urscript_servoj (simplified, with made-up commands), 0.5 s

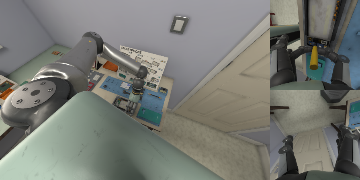R joints -2 132 14 120 -74 41 42, 396 -399 1214, 0 0 -100, 0 100 0, 126, tips 0 -75 145, 23 74 147, 0 74 147, -23 74 147. L joints 82 40 -117 110 -68 5 -12, 325 202 822, -38 -2 -92, 91 16 -38, 8, tips 0 13 127, 23 -79 145, 0 -12 131, -23 -78 145. Torso joints 791. Base. Head 33 58. Camera 111 37 1503, 44 29 -85, 55 -84 0
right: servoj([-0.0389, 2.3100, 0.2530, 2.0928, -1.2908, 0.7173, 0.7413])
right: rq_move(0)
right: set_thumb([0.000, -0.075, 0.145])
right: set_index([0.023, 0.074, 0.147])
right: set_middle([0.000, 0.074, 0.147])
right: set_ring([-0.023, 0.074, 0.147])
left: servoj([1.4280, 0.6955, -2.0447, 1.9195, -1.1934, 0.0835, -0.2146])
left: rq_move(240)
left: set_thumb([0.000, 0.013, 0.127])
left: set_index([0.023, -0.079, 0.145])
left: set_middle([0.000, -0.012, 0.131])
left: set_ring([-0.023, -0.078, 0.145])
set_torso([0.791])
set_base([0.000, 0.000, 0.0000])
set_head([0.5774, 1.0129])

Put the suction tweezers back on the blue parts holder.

right: servoj([-0.0346, 2.3144, 0.2538, 2.0889, -1.2948, 0.7248, 0.7366])
left: servoj([1.5294, 0.5648, -2.0054, 1.8317, -1.2400, 0.1241, -0.1639])
left: rq_move(255)
left: set_thumb([0.000, -0.004, 0.116])
left: set_middle([0.000, 0.020, 0.103])
set_torso([0.788])
set_base([0.000, 0.000, -0.0003])
